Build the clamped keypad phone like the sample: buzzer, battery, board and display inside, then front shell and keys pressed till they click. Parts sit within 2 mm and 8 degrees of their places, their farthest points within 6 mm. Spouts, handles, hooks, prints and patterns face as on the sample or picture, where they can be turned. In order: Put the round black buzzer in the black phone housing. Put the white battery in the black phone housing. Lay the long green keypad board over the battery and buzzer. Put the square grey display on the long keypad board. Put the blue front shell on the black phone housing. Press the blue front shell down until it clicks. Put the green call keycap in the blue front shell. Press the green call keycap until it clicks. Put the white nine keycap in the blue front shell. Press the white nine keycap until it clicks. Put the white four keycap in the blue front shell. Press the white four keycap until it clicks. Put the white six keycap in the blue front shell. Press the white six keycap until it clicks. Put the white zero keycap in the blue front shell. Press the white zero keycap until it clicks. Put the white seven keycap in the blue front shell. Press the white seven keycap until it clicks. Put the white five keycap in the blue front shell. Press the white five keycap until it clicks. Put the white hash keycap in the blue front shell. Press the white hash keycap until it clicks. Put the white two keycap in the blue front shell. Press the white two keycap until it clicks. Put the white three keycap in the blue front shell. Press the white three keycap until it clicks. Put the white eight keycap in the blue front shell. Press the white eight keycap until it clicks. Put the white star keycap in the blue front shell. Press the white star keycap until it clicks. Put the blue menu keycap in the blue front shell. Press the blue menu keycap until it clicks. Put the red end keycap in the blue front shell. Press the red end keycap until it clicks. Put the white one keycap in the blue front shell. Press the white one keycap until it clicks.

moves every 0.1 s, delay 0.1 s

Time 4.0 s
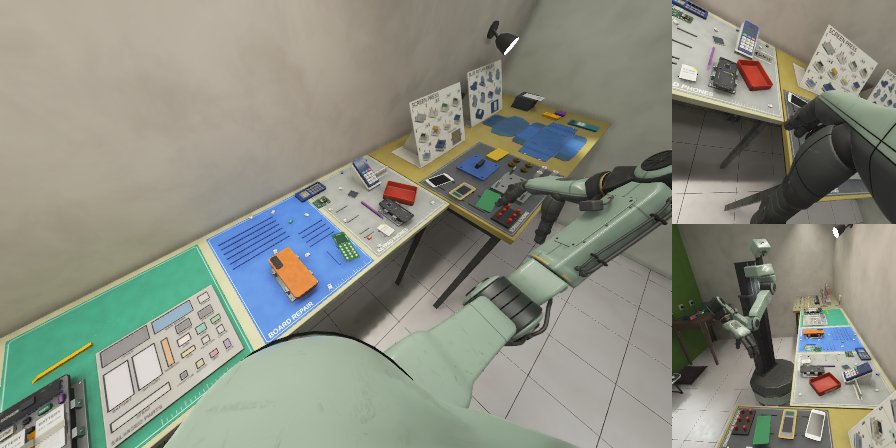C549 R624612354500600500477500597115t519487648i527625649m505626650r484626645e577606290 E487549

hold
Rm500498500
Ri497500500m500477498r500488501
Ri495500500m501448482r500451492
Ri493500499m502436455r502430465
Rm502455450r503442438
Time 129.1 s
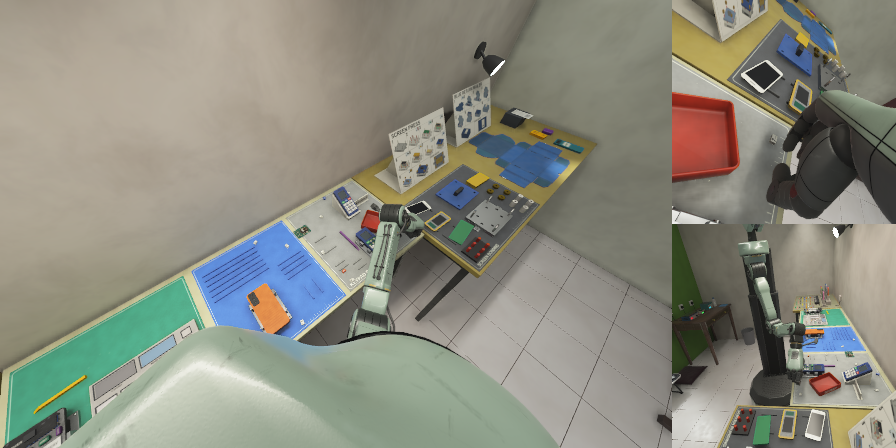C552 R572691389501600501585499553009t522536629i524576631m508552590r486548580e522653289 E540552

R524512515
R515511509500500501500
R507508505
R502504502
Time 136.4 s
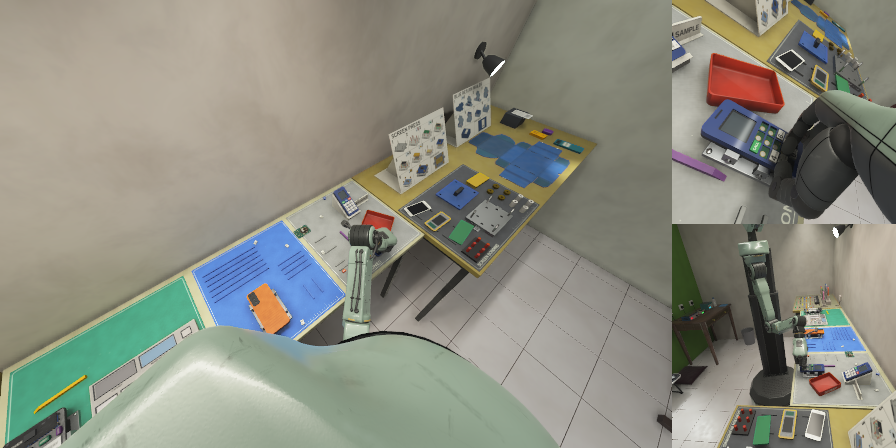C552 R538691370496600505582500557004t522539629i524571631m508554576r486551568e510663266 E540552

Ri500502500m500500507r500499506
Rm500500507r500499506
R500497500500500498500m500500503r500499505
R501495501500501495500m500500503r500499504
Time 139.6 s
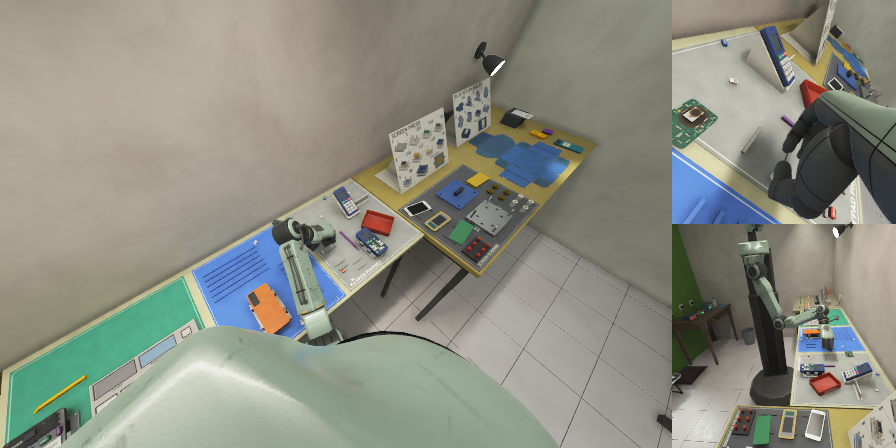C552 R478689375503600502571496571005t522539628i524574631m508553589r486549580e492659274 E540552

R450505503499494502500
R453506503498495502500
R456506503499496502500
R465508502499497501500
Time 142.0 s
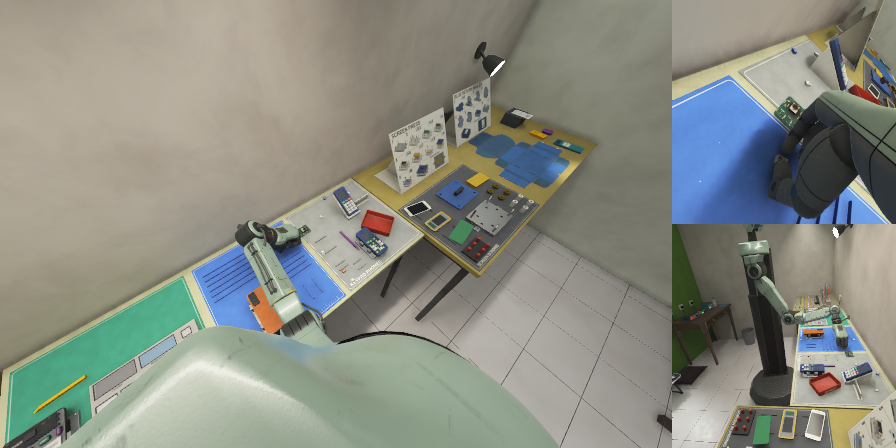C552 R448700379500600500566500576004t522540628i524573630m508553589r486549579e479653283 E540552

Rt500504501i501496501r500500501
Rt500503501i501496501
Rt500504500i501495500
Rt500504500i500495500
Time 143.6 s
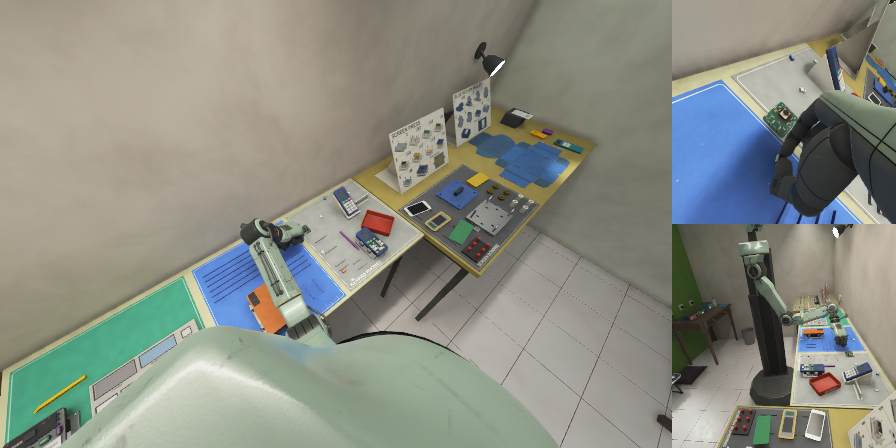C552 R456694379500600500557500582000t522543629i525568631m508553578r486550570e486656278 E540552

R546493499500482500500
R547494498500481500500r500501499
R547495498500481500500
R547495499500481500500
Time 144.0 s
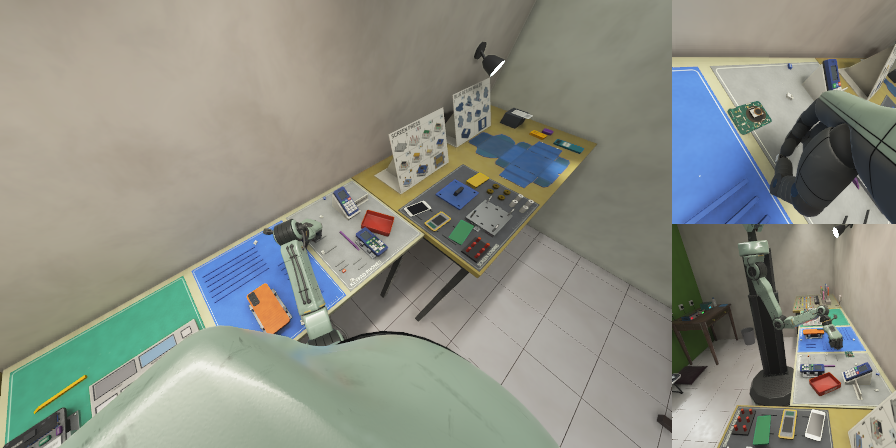C552 R475691378500600500532500595000t522543629i525568631m508554576r486551568e498661271 E540552

R547495499500482500500
R547494499501482500500
R547495498501481500500
R547495498500481499500
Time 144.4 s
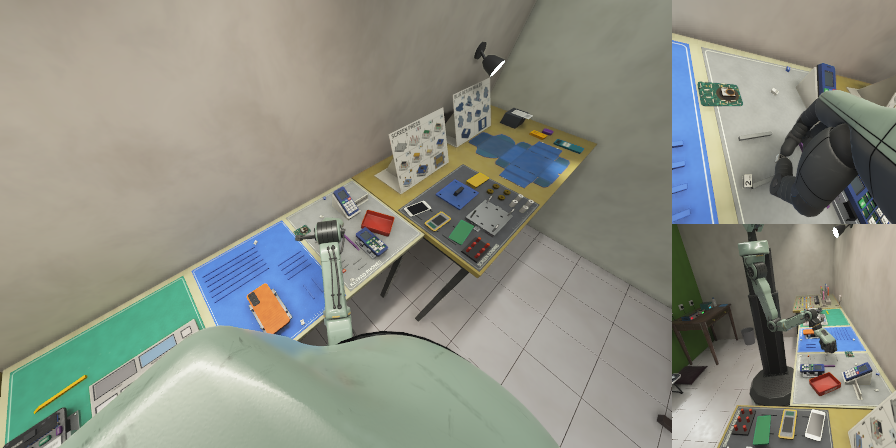C552 R496688378499600500503500600000t522543629i525568631m508554576r486551568e506662267 E540552

R547494499500481499500
R547494499500481500500
R547495499499481500500
R547496499499482499500
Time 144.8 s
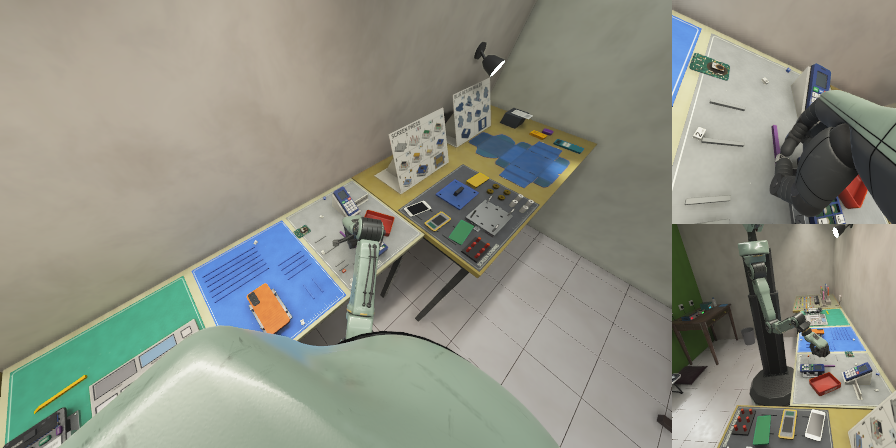C552 R517686377500600500474500597000t522543629i525568631m508554576r486551568e515661272 E540552

R545497499500482499500
R538502499500484500500
R530507499500488500500
R520509499500492499500
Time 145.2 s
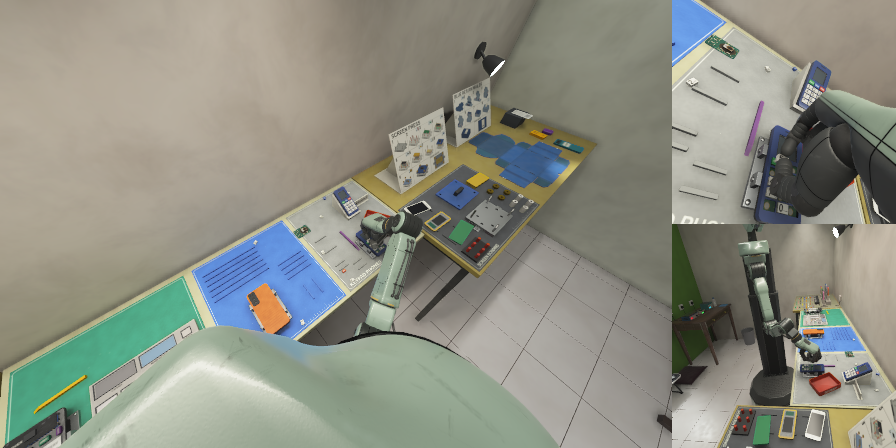C552 R535686377500600500451499587000t522543629i525568631m508554576r486551568e524657279 E540552

R510508499500496499500
R504504500
R501501500499500500500
hold
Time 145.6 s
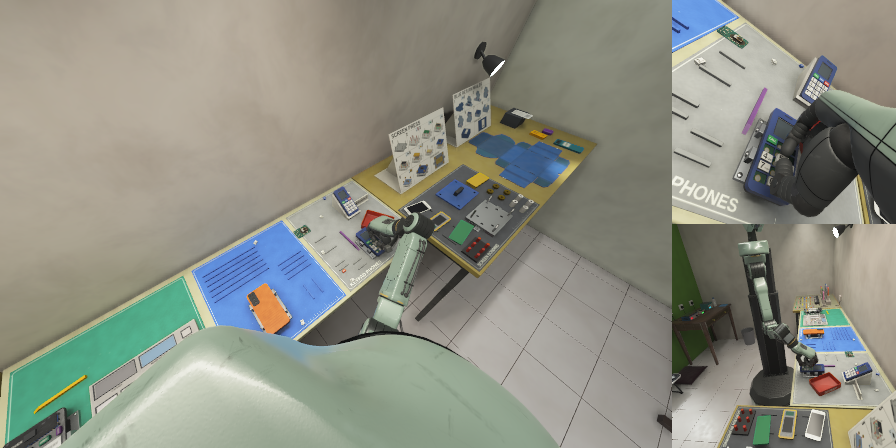C552 R540689377500600500446500584000t522543629i525568631m508554576r486551568e525656280 E540552

R500500500500500500500
hold
R499501500500498500500
R499503500500497500500
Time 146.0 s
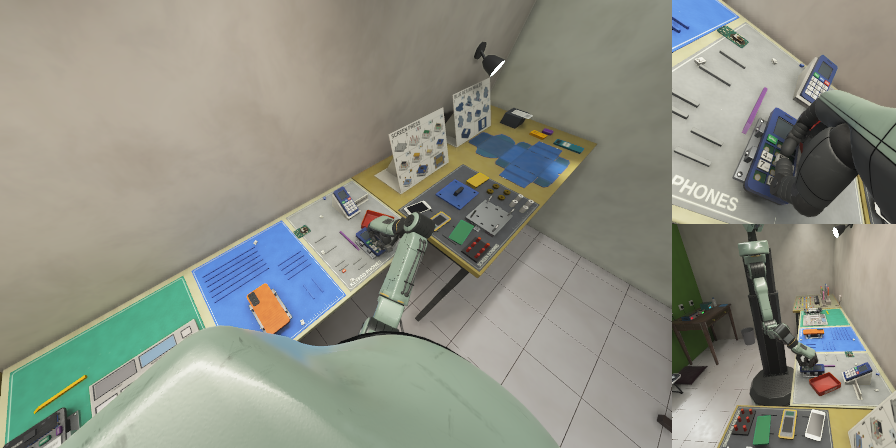C552 R540689377500600500445500583000t522543629i525568631m508554576r486551568e526656280 E540552

R500503500
R500503500
R500504499
R500504499
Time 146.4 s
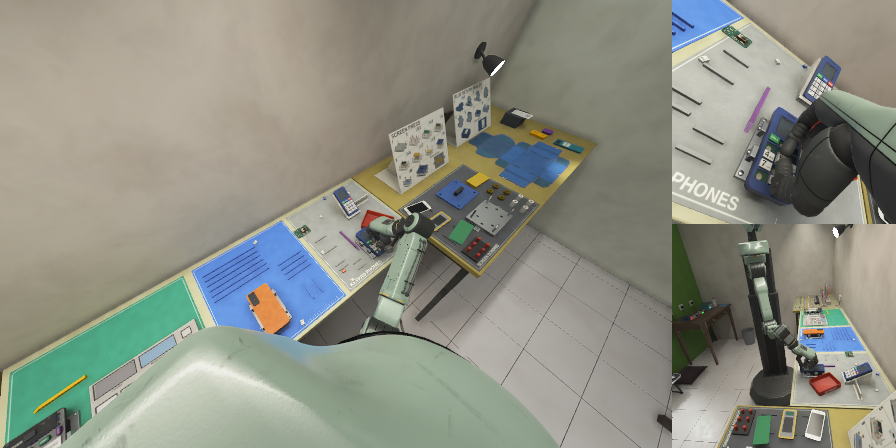C552 R539690377500600500443500582000t522543629i525568631m508554576r486551568e525656280 E540552

hold
hold
hold
Rt500503499i500497498
Rt501500500i500499500
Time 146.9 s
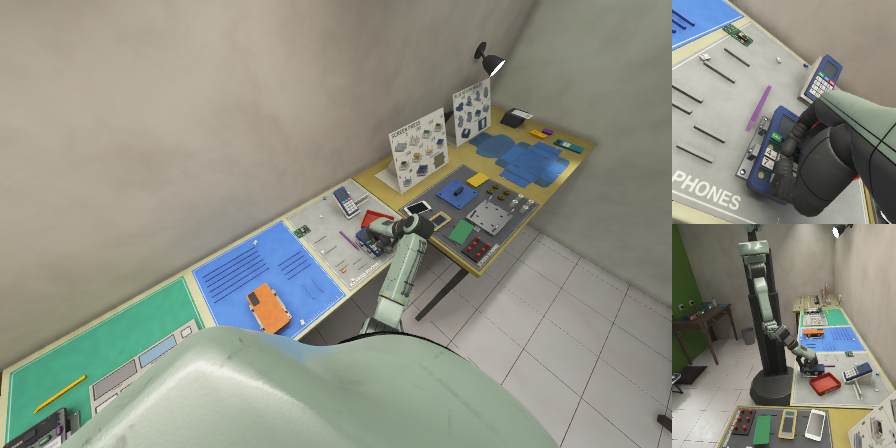C552 R540691377500600500443500582000t522543629i525568631m508554576r486551568e525656280 E540552

Rt500499500i500501500
hold
Rt500498500i500502500
Rt500497500i500505500m500499506r500498505
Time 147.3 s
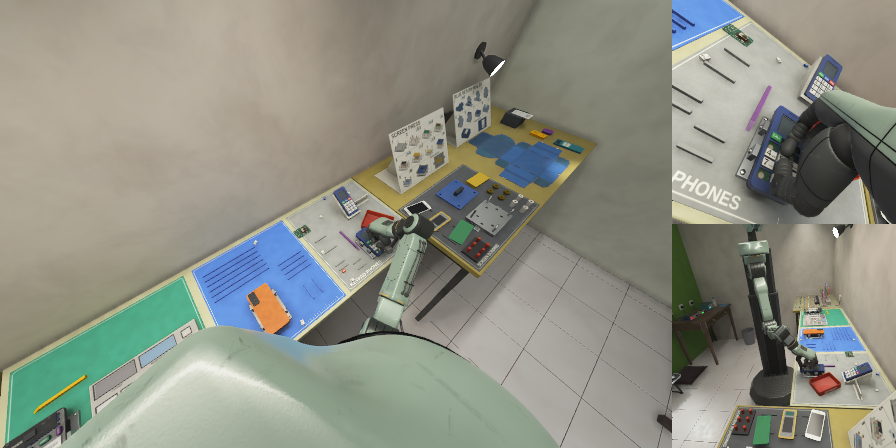C552 R540691377500600500443500582000t522542629i524568631m508554576r486551568e525656280 E540552

Rt500498500m500498509r500499506
Rm500498509r500499506
Rm499500507r500499506
Rr500499506
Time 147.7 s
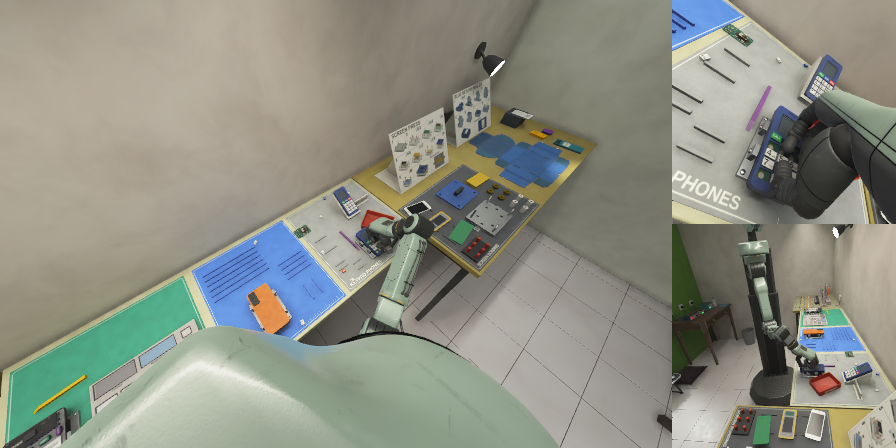C552 R540691377500600500443500582003t522540629i524573631m508552587r486549575e525656280 E540552

R500499500501500500500m500501503r500499504
R500496501502500501500
R498495503504501503500
R496497507507502505500
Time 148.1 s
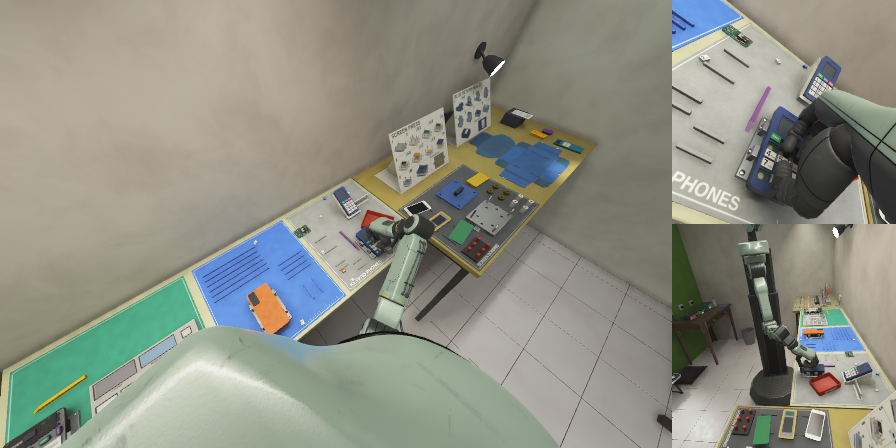C552 R539690377499600502444498583004t522540629i524573631m508553589r487548579e525657279 E540552

R496501507507502504500
R497505504
R499512501
R500520500
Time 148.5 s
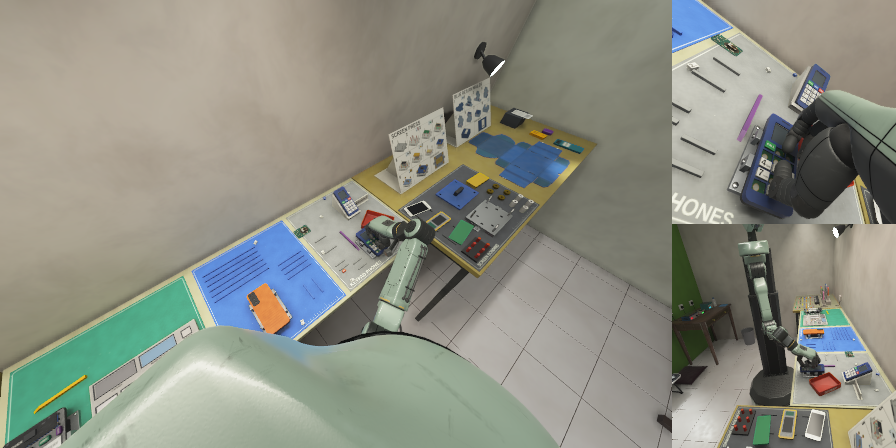C552 R538690380495599510446489583003t522541628i524573631m508553589r487548579e525658277 E540552

R500523499
Rt500496505
Rt500495506
R498520501500500502500t500493507
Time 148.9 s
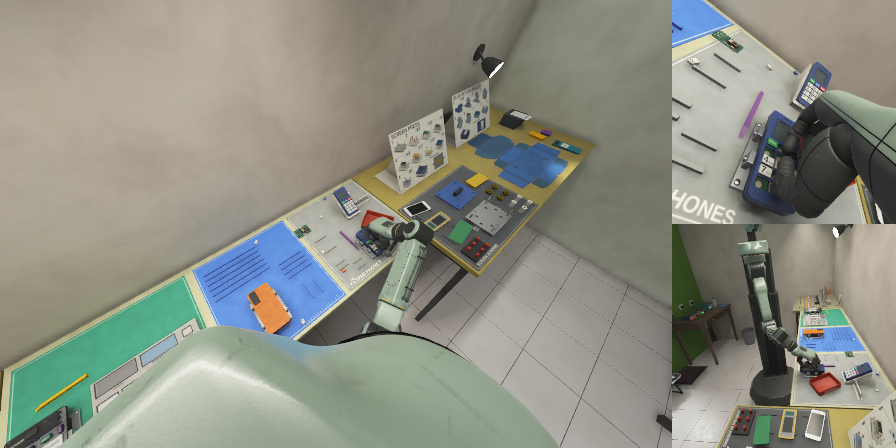C551 R539692381496599509446490583000t522544624i524573631m508553589r487548579e525658279 E540552

R498520500t499493508i499499500
Rt499492509
R499518500t500491509
R499514500t500490510
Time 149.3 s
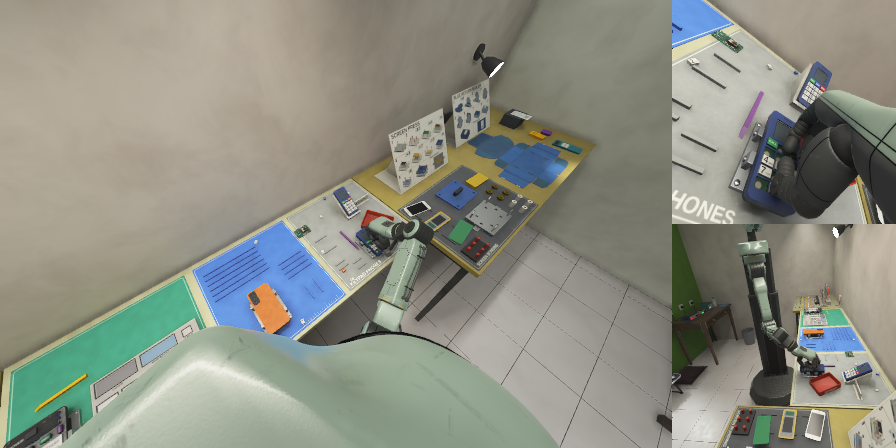C551 R538692381495599509446490583000t522544625i524573631m508553589r487548579e525658279 E540552

R498507500t500489510
R498497499t499489510
R495489492500501501500t499487508i500501500
R490483480500503500500t500489505
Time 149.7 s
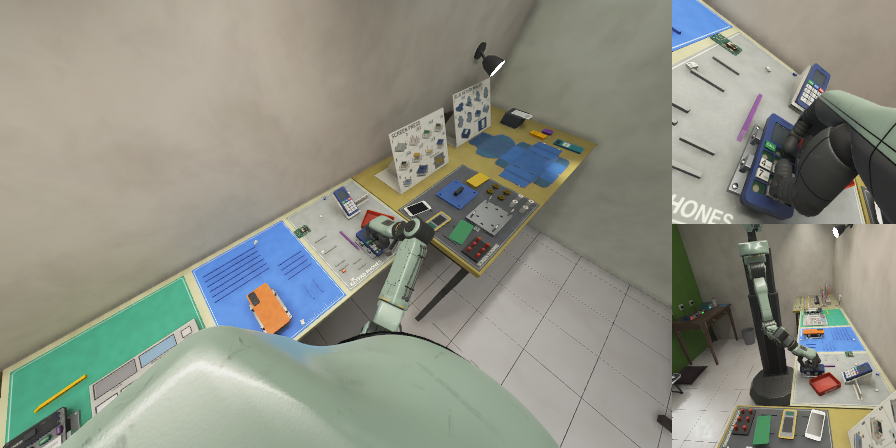C552 R537689379495599509446490584006t522538633i524572631m508553589r487548579e524658276 E540552

R484486468500505500500t500498499
R479497461500507500500t501506495
R477508458499507500500t501508494
R477513457499507500500
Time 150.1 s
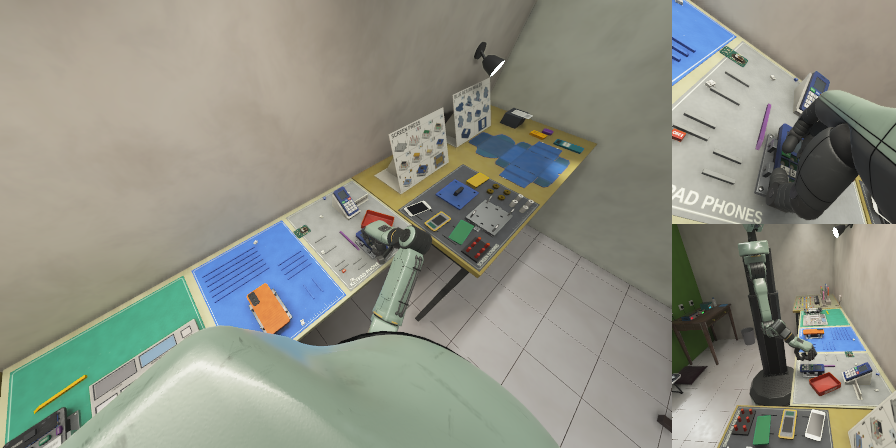C552 R530686365496599509453490588009t522535632i524573631m508553590r487548579e516664261 E540552

R478513459499507500500t500503498
R480512462499506500500
R483512468499505500500
R486512476499504500500
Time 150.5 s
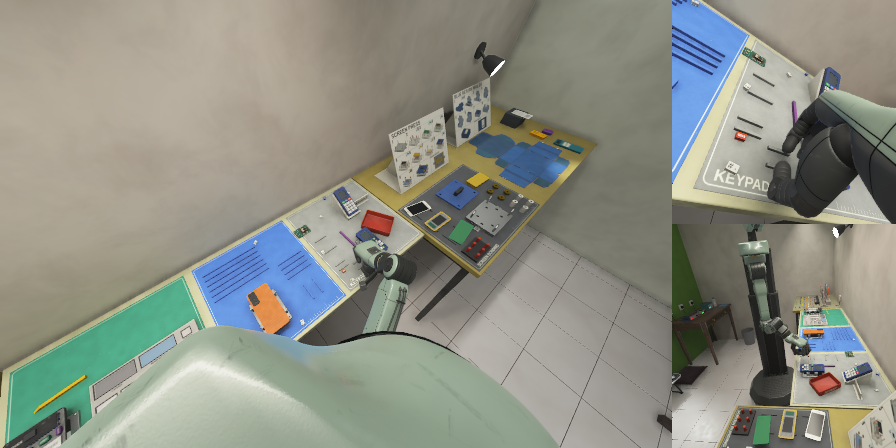C552 R520692346497600509463491593005t523539629i524573631m508553590r487548579e507666240 E540552

R491511483499503500500
R495509490
R497506495
R499503499
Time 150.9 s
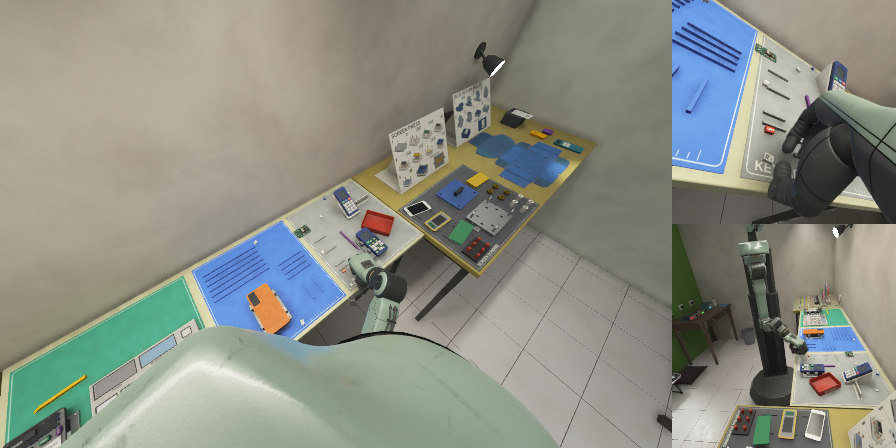C552 R517695341498600508466491594005t522539629i524573631m508553590r487548579e504665233 E540552

hold
hold
hold
R497503501
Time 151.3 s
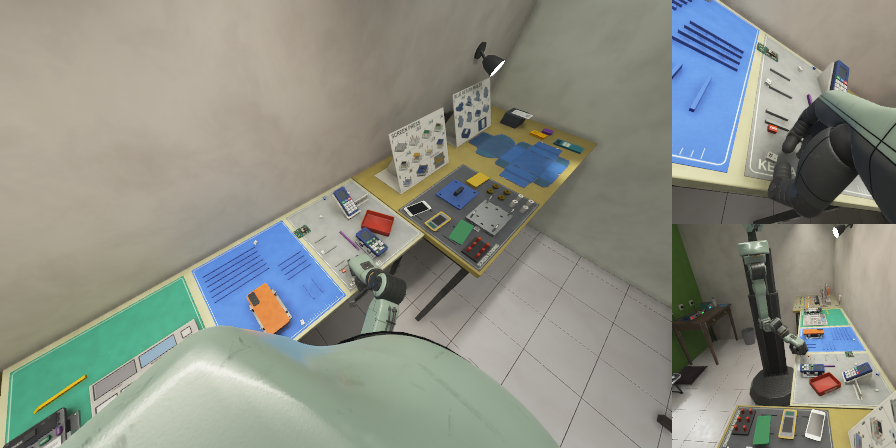C552 R517696341497600508466491594005t522539629i524573631m508553590r487548579e504665233 E540552

R495505502
R494506502500499500500
R494506502
R496506501
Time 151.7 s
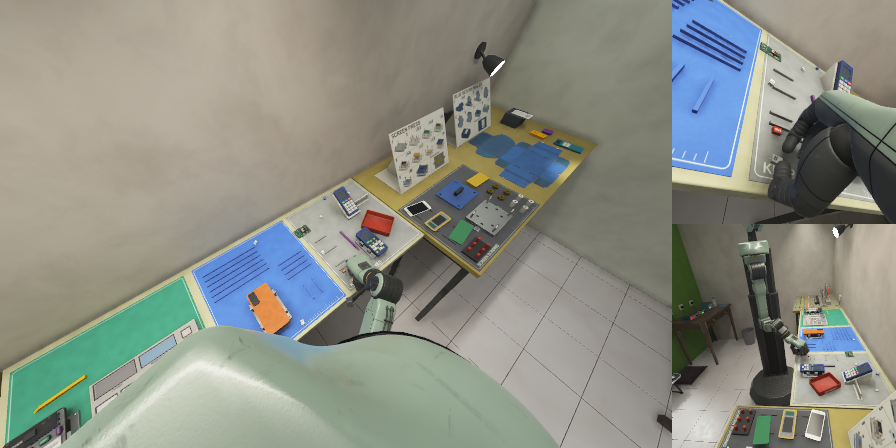C552 R515698342497600508465492593005t522539629i524573631m508553590r487548579e504665232 E540552

R499505500
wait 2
Ri500499500
R500501500t500500499i500498499
Rt500502498i501496498m500500497r500500498
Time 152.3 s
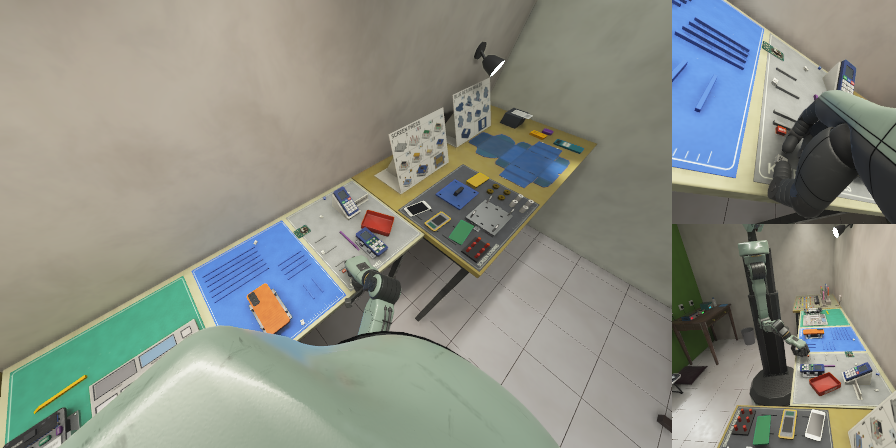C552 R515699342497600508465491593004t522539629i524573631m508553590r487548579e504665232 E540552

Rt500502500i501497500m499500500r500500501
Rt500504501i501496501m500500501r500500501
Ri500496501
Rt500504500i500495500
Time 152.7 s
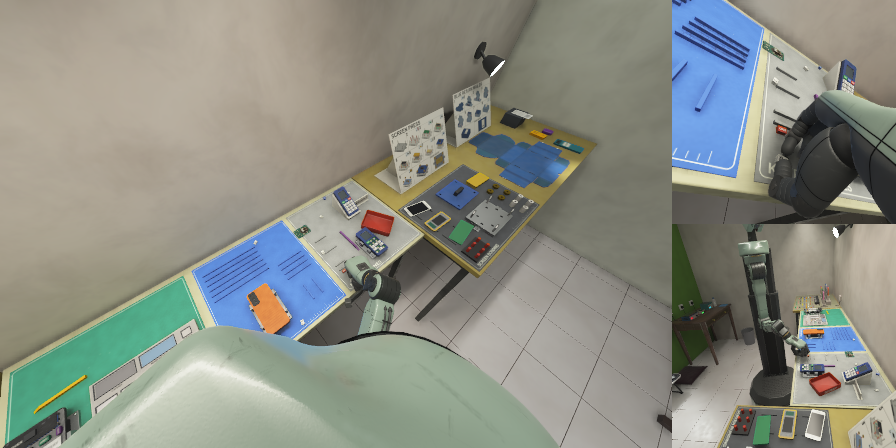C552 R514700342497600508465491593000t523542629i525569631m508553589r487548580e504665232 E540552

Rt499500500i500499500
Rt500501498i500498498m500500499r500500499
Rt501504498i501496497m500500496r500500496
Rt501504498
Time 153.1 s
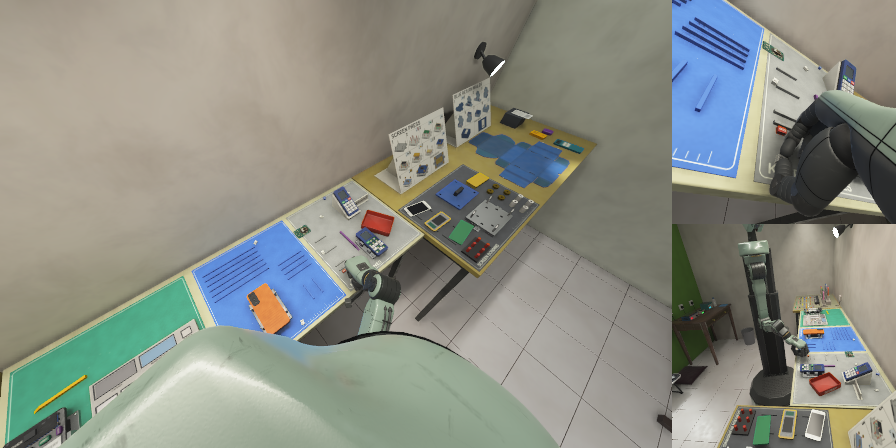C552 R515700342497600508465491593000t522543629i525567631m508553589r487548579e504665232 E540552

Rt501505498i501496498m500500496r500500496
R500499500m500500496r500500497
R500496500m500500496r500500497
R501493500m500500496r500501497
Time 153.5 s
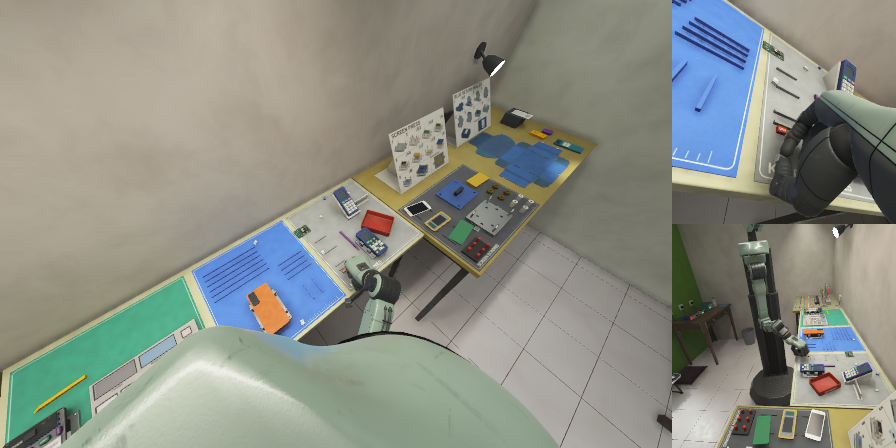C552 R514699342497600508465491593000t522543629i525567631m508553583r487548574e504665232 E540552

R504492504500499500500
R508491508500498500500m500500496r500501497
R514489514500497500500
R519488520500496500500m500500497r500501497
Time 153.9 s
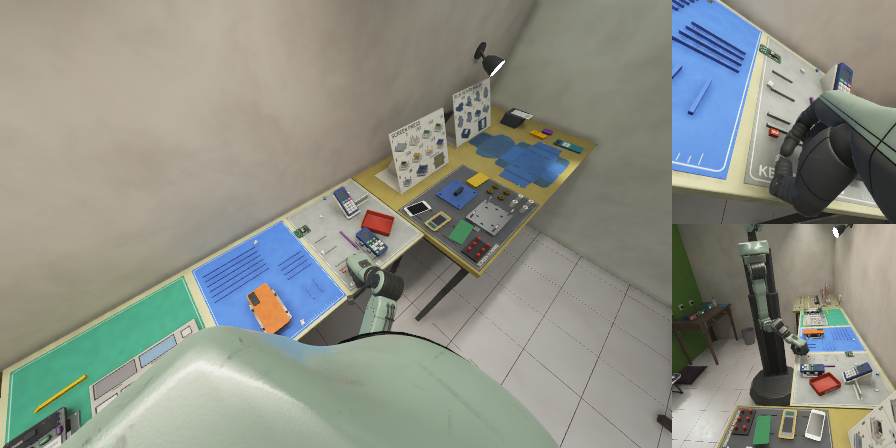C552 R517695344497600508463491593000t522543629i525567631m508553579r486550570e506666238 E540552

R526487526500496500500m500501498
R531486530500495500500
R534486533499494500500m500501499r500501499
R534486535500493500500
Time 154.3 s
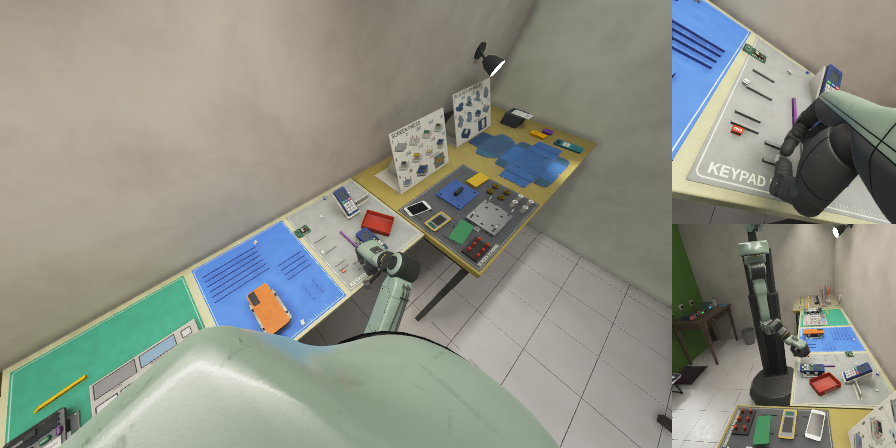C552 R529690356496600508456491590000t522543629i525567631m508554576r486551568e515664257 E540552

R533487533500494500500
R530491529500495500500
R524499524500496500500
R518506518501497499500
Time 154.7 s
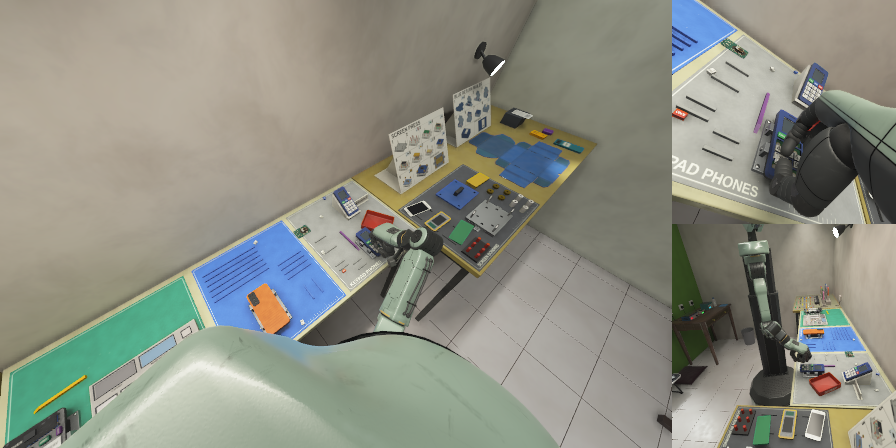C552 R543685370495600507448492585000t522543629i525567631m508554576r486551568e526658274 E540552

R512508512501498499500
R506507506
R502504502
hold
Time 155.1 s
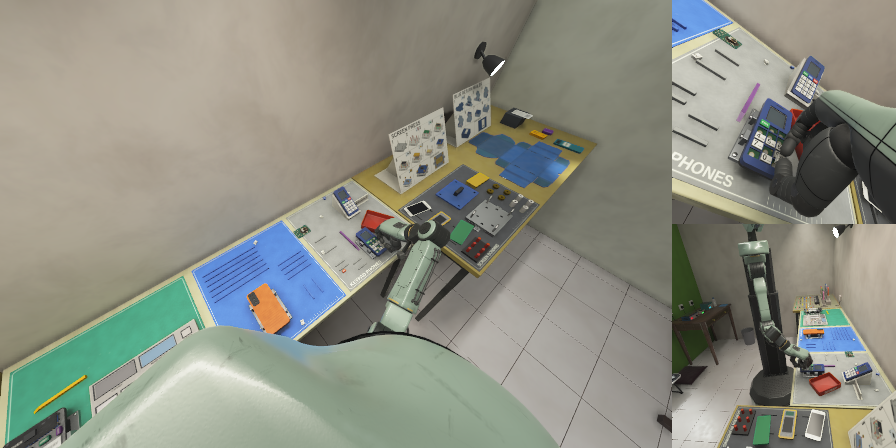C552 R547689375495600507446492584000t522543629i525567631m508554576r486551568e528657277 E540552

hold
hold
R499502500497498498500
R499503500495497497500
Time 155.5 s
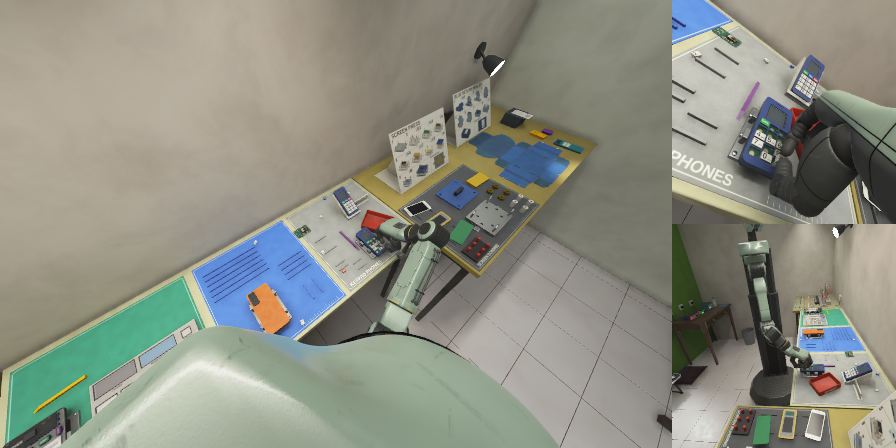C552 R547689375497600505445494583000t522543629i525567631m508554576r486551568e528657278 E540552

R500503500496498498500
R500503500
R500503500
R500503500
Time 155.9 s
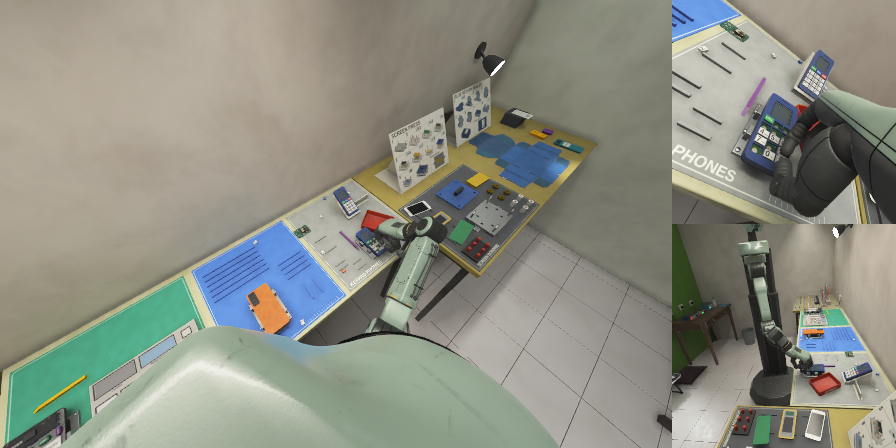C552 R547690375498600502443498582000t522543629i525567631m508554576r486551568e529656279 E540552

hold
hold
hold
R500501501
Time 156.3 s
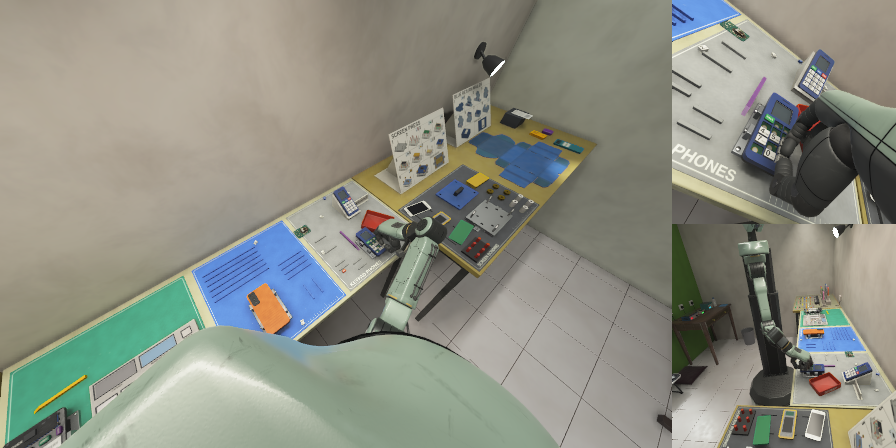C552 R547691375499600502443498582000t522543628i525567631m508554576r486551568e529656279 E540552

hold
hold
R500501500
hold
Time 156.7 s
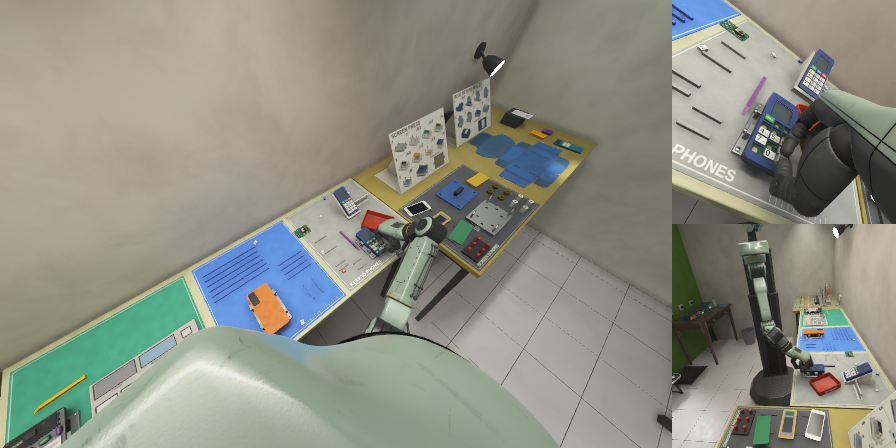C552 R547691375498600502443497582000t522543629i525567631m508554576r486551568e529656279 E540552

hold
Rt500502499i500498499
Rt499500500i500499500
Rt500499500i500501500
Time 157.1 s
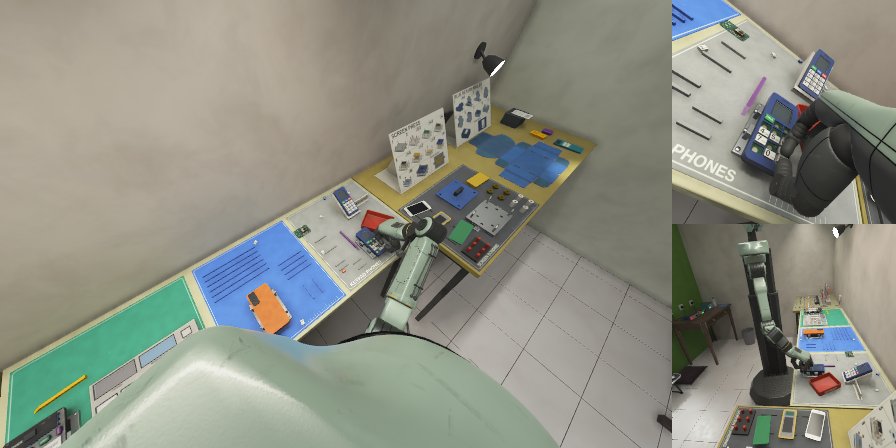C552 R547691375498600502443497582000t522542629i525567630m508554576r486551568e529656279 E540552

Rt500499500
Rt500498500i500502500
Ri500503501
Rt500498500i499505501
hold
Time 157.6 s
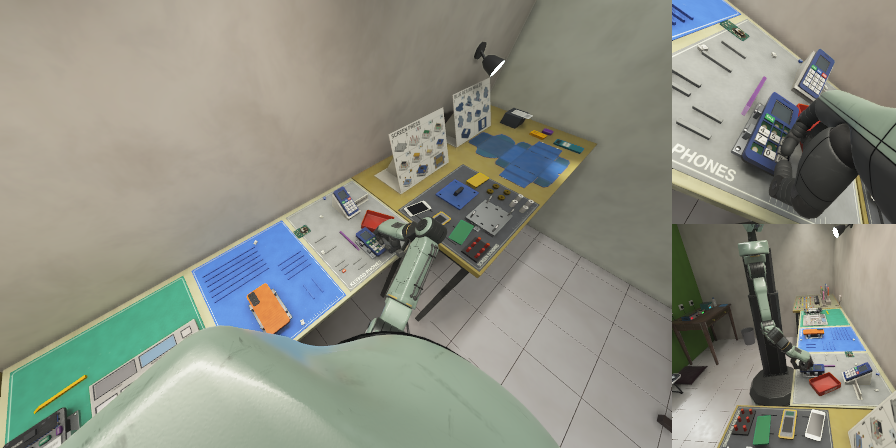C552 R547691375498600502444498582002t522540629i525568630m508554576r486551568e529656279 E540552

Ri499504501
hold
R500499500501500500500
R499497501502500501500i500502501
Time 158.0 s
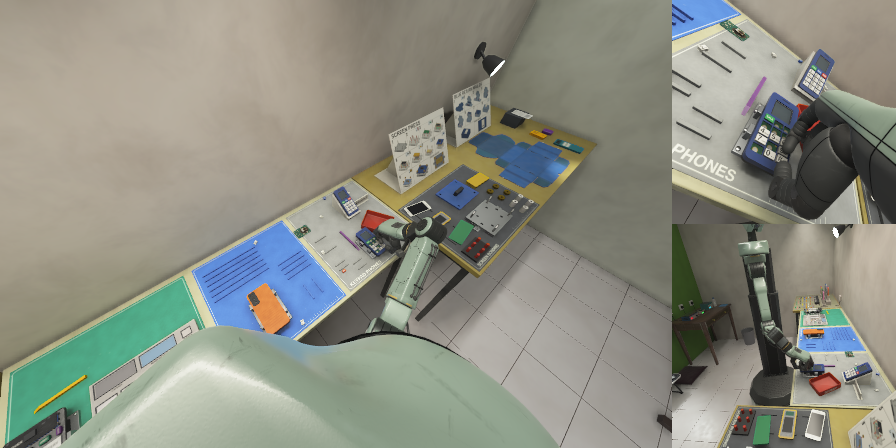C552 R547691375498600503443497582005t522539629i524572631m508554576r486551568e529656279 E540552

R498496503503501502500
R496497506505502503500m500499506r500498505
R495501507505502503500t500501500m500498509r500499506
R497505504m500498509r500499506
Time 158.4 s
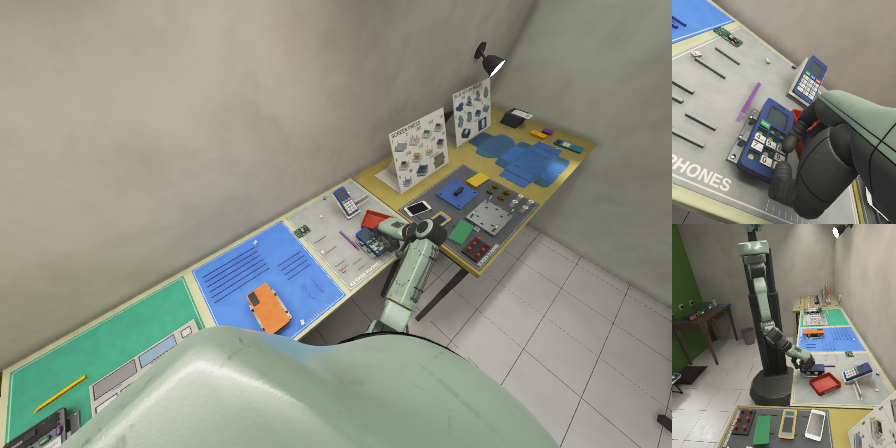C552 R545690377495599509445490583004t522539629i524573631m508553581r487550572e528657278 E540552

R500511501m500500507r500499506
R500520499r500499505
R500523499i500499500
Rt500496504i499499501
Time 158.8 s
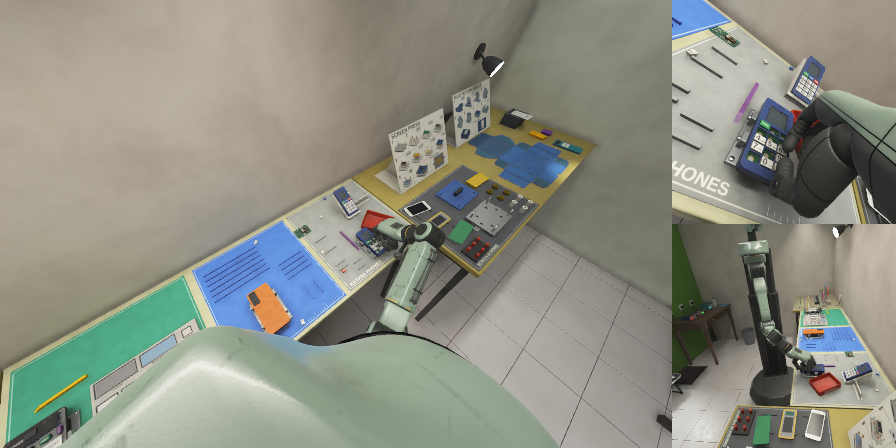C551 R546692379495599511446488583001t522543625i525574629m508553588r487549578e528657279 E540552

Rt500496505
Rt500495506
Ri500499503
R500518499t500494507
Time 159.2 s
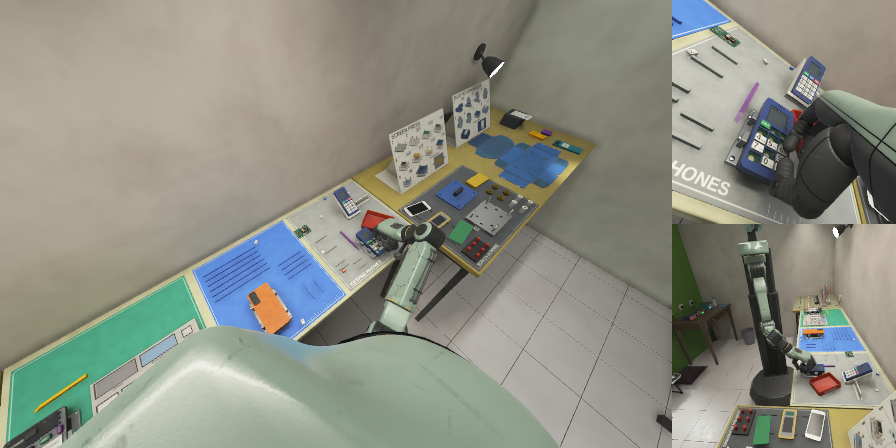C552 R546692379495599510446488583001t522542625i524573629m508553588r486549578e528657279 E540552

R500514499t500494508
R499506499t500493508i499499503
R499496499t500493508i499499503
R490487498499501500500t500488506i499503501m500500501r500499501
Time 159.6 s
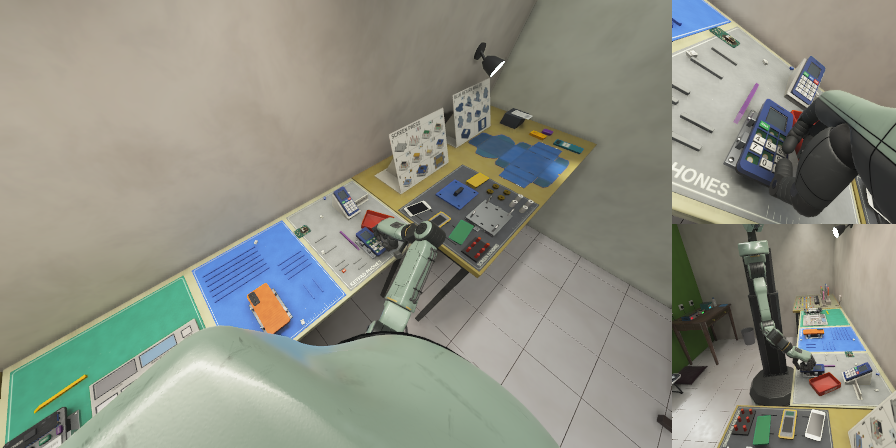C552 R545690378495599509446490583003t522541630i524572632m508553588r486549578e528657278 E540552

R476481497499504500500i500503499
R462485496499505499500t500499497i500503498
R453497496498506499500t500504496
R450506497498507499500t500505496
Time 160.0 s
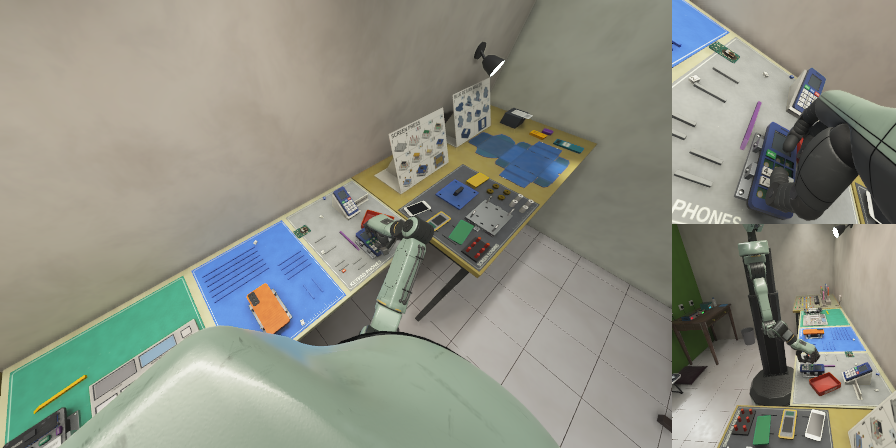C552 R530685376496600507452492587011t522534631i524576631m508553589r487548579e521660274 E540552

R450509497498507499500
R449509496498507499500
R449508496498506499500
R452508496498506499500
